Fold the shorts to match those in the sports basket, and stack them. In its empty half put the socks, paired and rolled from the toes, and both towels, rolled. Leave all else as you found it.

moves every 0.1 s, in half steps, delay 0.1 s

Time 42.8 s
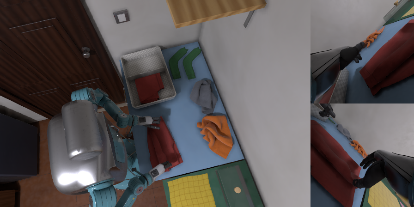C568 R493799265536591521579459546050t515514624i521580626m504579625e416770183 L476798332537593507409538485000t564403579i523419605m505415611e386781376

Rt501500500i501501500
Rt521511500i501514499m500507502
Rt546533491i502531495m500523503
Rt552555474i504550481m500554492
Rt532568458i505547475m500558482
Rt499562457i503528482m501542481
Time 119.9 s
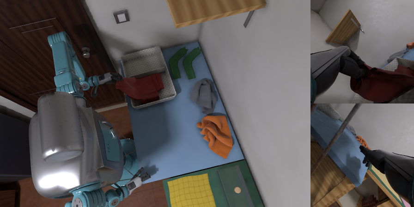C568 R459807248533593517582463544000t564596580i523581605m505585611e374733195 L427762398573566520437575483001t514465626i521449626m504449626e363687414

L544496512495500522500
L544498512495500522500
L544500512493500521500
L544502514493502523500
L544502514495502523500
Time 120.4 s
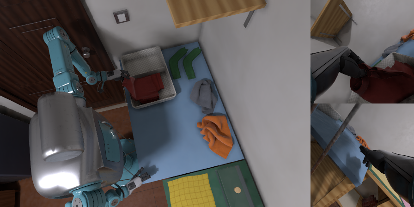C568 R459807248533593517582463544000t564596580i523581605m505585611e374733195 L439763401557580516422559479001t514465626i521449626m504449626e363678413

L543504512495502522500
L543504512495500522500
L543506512495500523500
L543508512495502523500
L544510512495502522500
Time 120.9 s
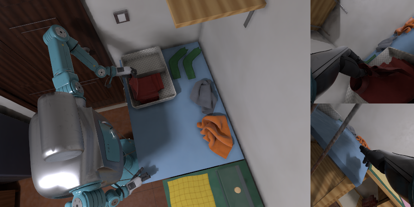C568 R459807248533593517582463544000t564596580i523581605m505585611e374733195 L450765404539591511411541478001t514465626i521449626m504449626e365678414

L544512514495502522500
L543516512495502522500
L543518512495502522500
L542520513495500522500
L542520513495500522500
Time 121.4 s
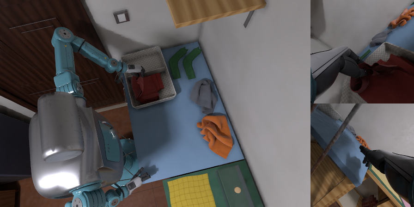C568 R459807248533593517582463544000t564596580i523581605m505585611e374733195 L461769408521598506405522478001t514465626i521449626m504449626e370689416

L538522512495502522500
L537524510495502522500e520604490
L537524508495504522500e531598487
L536526507495504522500
L536528507496504520500
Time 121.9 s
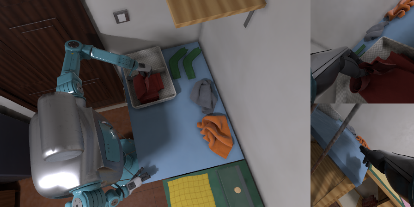C568 R459807248533593517582463544000t564596580i523581605m505585611e374733195 L469775410504600501403504478001t514465626i521449626m504449626e374709414

L536530507496504520500
L534532507496504518500
L534534507498502518500
L531536508498502518500
L531534508498502520500
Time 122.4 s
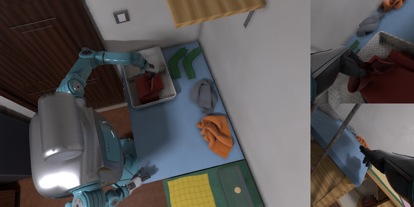C568 R459807248533593517582463544000t564596580i523581605m505585611e374733195 L478783412486599497403486481001t514465626i521449626m504449626e389724410

L529536507498502520500
L527536507496500518500
L523532505497500516500
L518524504498500512500
L510516501500500506500
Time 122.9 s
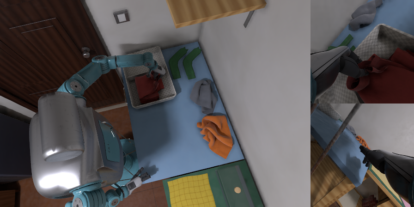C568 R459807248533593517582463544000t564596580i523581605m505585611e374733195 L485793414468594494407467483001t514465626i521449626m504449626e408730404

hold
hold
hold
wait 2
L502502501501500503500
L504506499501500504500
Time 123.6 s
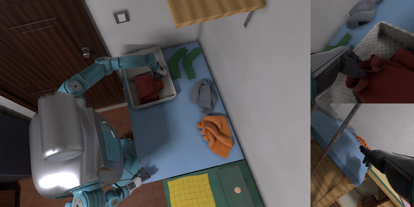C568 R459807248533593517582463544000t564596580i523581605m505585611e374733195 L485794414466594494408466483001t514465626i521449626m504449626e409730403

L506510500500500506500
L509514499498500508500
L509516499499500510500
L509514499499500510500
L506512500
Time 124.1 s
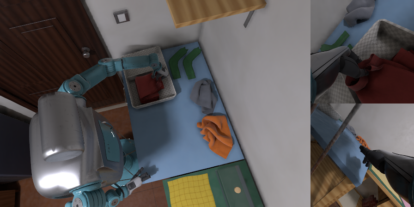C568 R459807248533593517582463544000t564596580i523581605m505585611e374733195 L487797414461592493410460483001t514465626i521449626m504449626e415731401

L504508499499500504500
L503506499
L503502499
hold
hold
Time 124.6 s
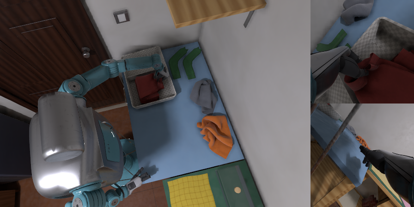C568 R459807248533593517582463544000t564596580i523581605m505585611e374733195 L488798414457590492411456484001t514465626i521449626m504449626e419731399

hold
Lt502484495
L500498500t502491497i500503499m500498499
Lt501503499i500489501m500487500
Lt501511499i500483501m500483500
L500498500t501513499i500481499m500486499
Li500483498m500490499
L500500500t500504500i500486498m500494500
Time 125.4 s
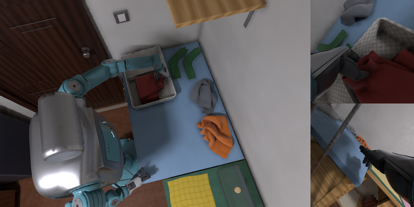C568 R459807248533593517582463544000t564596580i523581605m505585611e374733195 L488798414457590492411457484022t515473625i521437626m504434625e418730399

L500500500i500489499m500497501
L500498500m500500501
Li500503501
L500498500t500497499i500499501
L500498500t501493499i500502501m500501500
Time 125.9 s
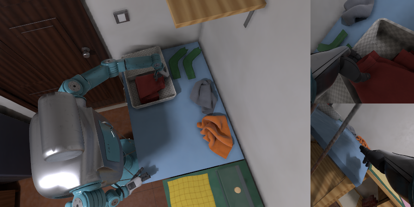C568 R459807248533593517582463544000t564596580i523581605m505585611e374733195 L488797414457590492411457484036t515477625i521423624m504430625e418730399

Lt501489498i500503500m500503499
Lt501490498i500505500
Lt499505501i500505501m500499500
Li500503500
hold
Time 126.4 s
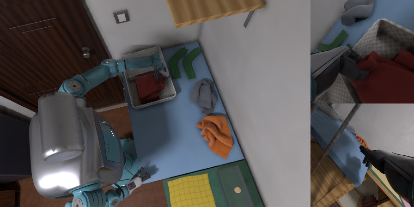C568 R459807248533593517582463544000t564596580i523581605m505585611e374733195 L488797414457590492411457484025t515470624i521429626m504431625e418730399

hold
hold
L504498501501500496500
L508498502501500490500
L510500503504500482500
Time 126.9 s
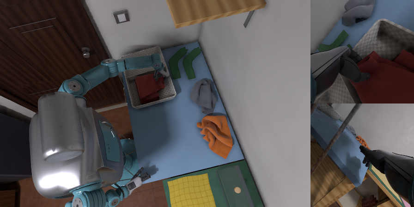C568 R459807248533593517582463544000t564596580i523581605m505585611e374733195 L488797414459591493411458484031t514476625i521430625m504430625e418730399

L511500504504500476500
L511498506504498474500
L509496505505498472500
L508496502504500474500
L506492502503498478500
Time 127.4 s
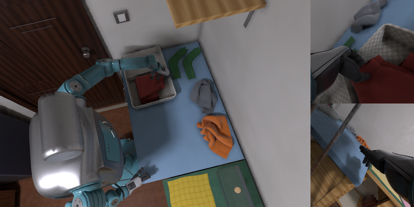C568 R459807248533593517582463544000t564596580i523581605m505585611e374733195 L492797415480598497404480482031t514476625i521430625m504430625e409732402

L504480501504496482500
L503468503503496484500
L503464503502496486500
L504464506502496488500
L506466506501496490500
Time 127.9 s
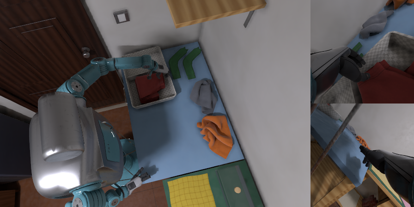C568 R459807248533593517582463544000t564596580i523581605m505585611e374733195 L494790416495600499403495478031t514476625i521430625m504430625e401732404

L506466506503496490500
L508468507502496492500
L510470509502498492500
L510474509502498494500
L506482506499498496500
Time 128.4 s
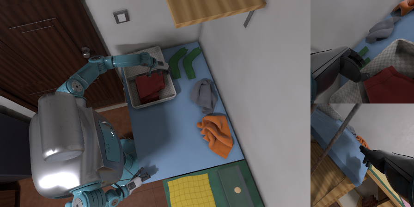C568 R459807248533593517582463544000t564596580i523581605m505585611e374733195 L496781418503600501403503475031t514476625i521430625m504430625e399730406

L503490503
hold
hold
hold
R515486500503500499500 L506502502
R529468501503498497500 L511502506
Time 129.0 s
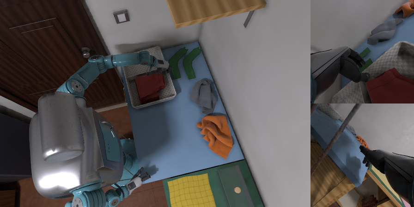C568 R460807248533593517582463544000t564596580i523581605m505585611e375733194 L497779419504600501403505475031t514476625i521430625m504430625e399730406

R548450501504496493500 L517500507502500501500
R562440503505496491500 L520498511
R572442506505496491500 L520500511
R573452509505496491500 L518502510499500502500
R576466512 L515502507
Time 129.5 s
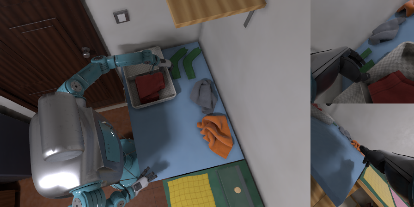C568 R473795249538590522578456545000t564596580i523581605m505585611e385735183 L501779421504600502403504475031t514476625i521430625m504430625e404730405

R577478514501498498500e597528466 L513500506
R581484517499498502500 L510502507
R582488518499498504500 L511502506
R584488519497498503500 L509502505
R584488519497496503500 L509502505
